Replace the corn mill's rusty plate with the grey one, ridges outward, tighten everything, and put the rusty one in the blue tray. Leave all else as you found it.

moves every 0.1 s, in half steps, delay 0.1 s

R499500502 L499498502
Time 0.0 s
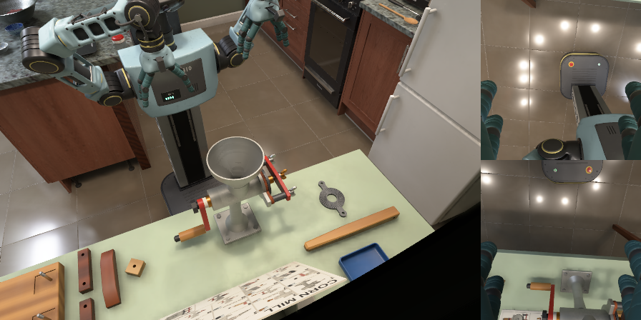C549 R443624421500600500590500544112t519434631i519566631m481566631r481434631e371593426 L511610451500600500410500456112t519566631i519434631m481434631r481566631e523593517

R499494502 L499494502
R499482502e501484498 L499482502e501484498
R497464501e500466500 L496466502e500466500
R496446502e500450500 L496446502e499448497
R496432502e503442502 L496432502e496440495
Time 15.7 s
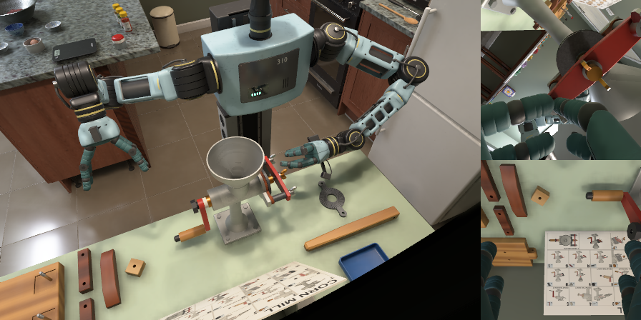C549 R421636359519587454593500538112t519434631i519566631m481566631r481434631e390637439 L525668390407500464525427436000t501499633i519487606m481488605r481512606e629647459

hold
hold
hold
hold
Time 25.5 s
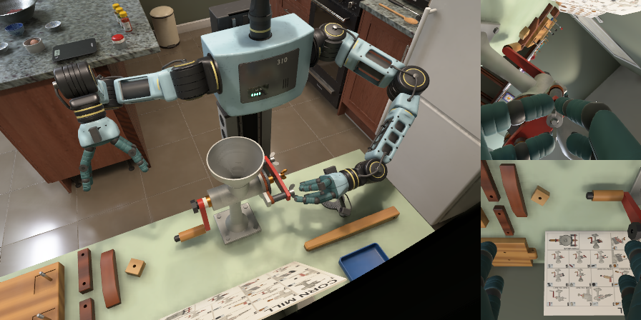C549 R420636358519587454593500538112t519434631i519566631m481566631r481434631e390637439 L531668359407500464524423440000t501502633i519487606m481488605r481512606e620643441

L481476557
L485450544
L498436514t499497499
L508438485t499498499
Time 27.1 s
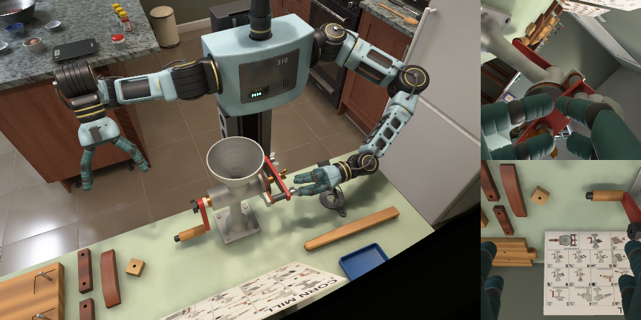C549 R421636359519587454593500538112t519434631i519566631m481566631r481434631e390638439 L528669368407500463524424440000t502502633i519487606m481488605r481512606e623645446

L518454461t498499499
L522480446
L523516444
L518544455t499504501
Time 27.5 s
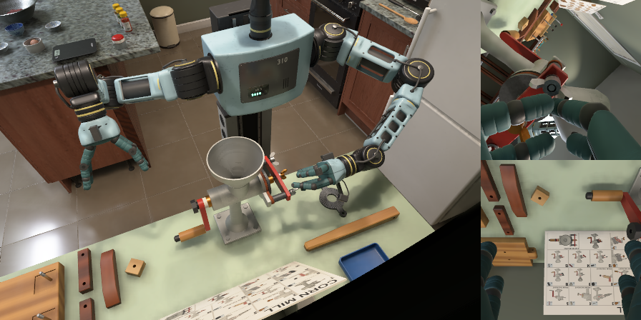C549 R421636359519587454593500538112t519434631i519566631m481566631r481434631e390638439 L530662366407500463523423440000t501495630i519487606m481488605r481512606e624639444

L508560484t499505501
L496562516t499503501
L487540544t499500500
L481514559t499499500
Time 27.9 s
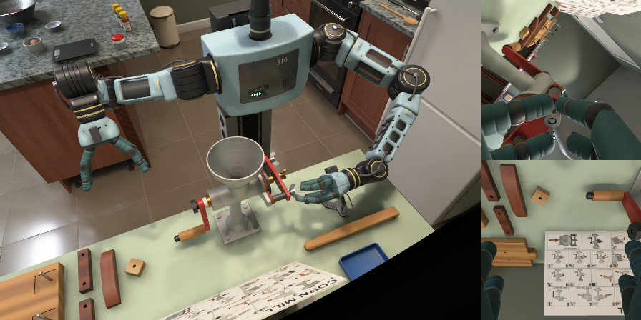C549 R420636358519587454593500538112t519434631i519566631m481566631r481434631e390638439 L532668359407500464523423440000t501502633i519487606m481488605r481512606e621643441

L482482553t499497499
L490462541t499495498
L509460531t499496498
L530472526t499498499
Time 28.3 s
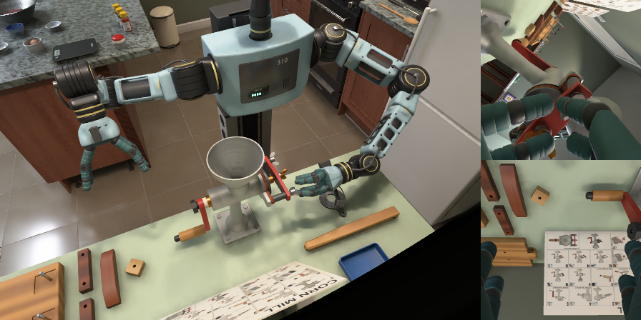C549 R421636358519587454593500538112t519434631i519566631m481566631r481434631e390638439 L529670367407500463524424440000t501501633i519487606m481488605r481512606e623644446

L547486524t499500499e523476531
L554496522
L541498517t500501500
hold
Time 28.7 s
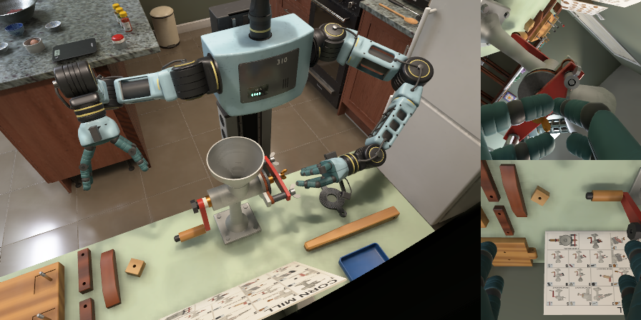C549 R421636359519587454593500538112t519434631i519566631m481566631r481434631e390638439 L535666371407500463524423440000t501499632i519487606m481488605r481512606e627641450

hold
hold
L501500502
hold
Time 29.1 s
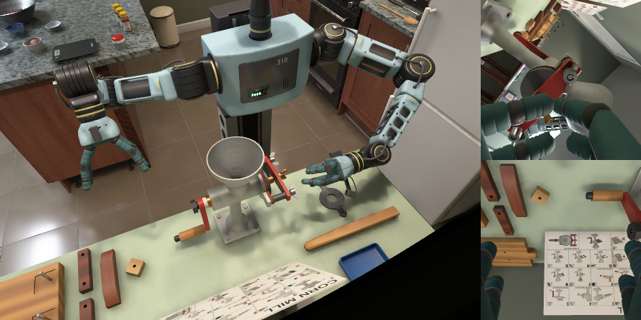C549 R420636359519587454593500538112t519434631i519566631m481566631r481434631e390638439 L537666372407500463524423440000t501499632i519487606m481488605r481512606e628640452

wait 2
Lt501504502i500498503m500498503r500502503
Lt505520506i500488515m500488515r500512515
Lt510541506i500469525m500468525r500532525
Lt514555499i500457522m500456522r500544522
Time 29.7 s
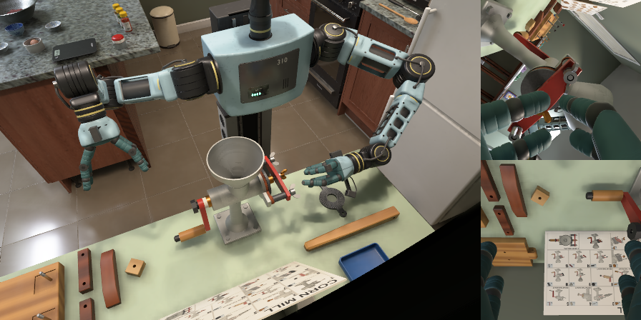C549 R421636359519587454593500538112t519434631i519566631m481566631r481434631e390638439 L537666372407500463524423440015t504512636i519481615m481481615r481519615e628640452

Lt510544494i500462512m500462512r500538512
Li500477503
Lt504512496i500486499m500487499r500513499
Lt503505498m500493499
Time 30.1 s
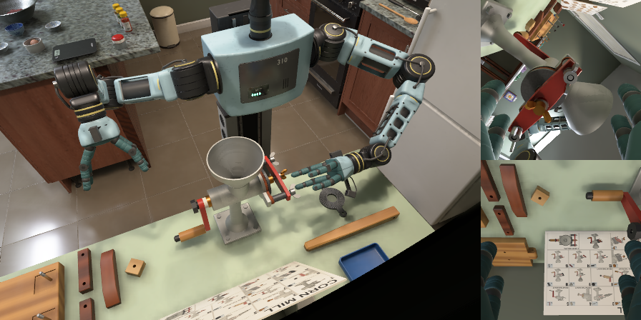C549 R421636359519587454593500538112t519434631i519566631m481566631r481434631e390638439 L537666372407500463524423440107t516562633i519439632m481439632r481561632e628640452

Li500496499r500504499
L500498502498500500500t501489499i500511499m500511499r500490499
L498498501494500499500i500512500m500512500
L496500501489500495500t500490499i500511499m500511499r500490499
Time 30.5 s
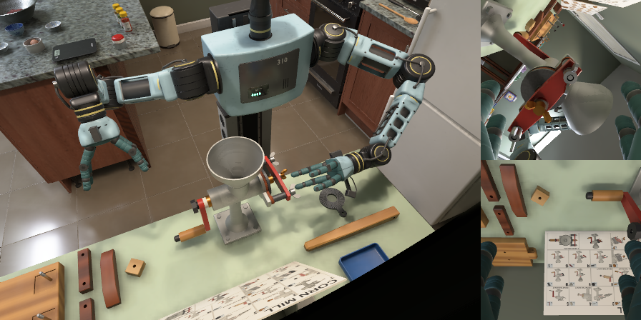C549 R421636359519587454593500538112t519434631i519566631m481566631r481434631e390638439 L537666371407500463523423440103t519559632i519440632m481440632r481560632e628640452

L492500500483500494500t500489500i500510500m500511500r500489500
L490500498477500492500t500488497i500511499m500511498r500488499
L488500497475500492500t500488491i500512493m500512492r500488494
L488500497474500489500t500484484i500512488m500513486r500488487
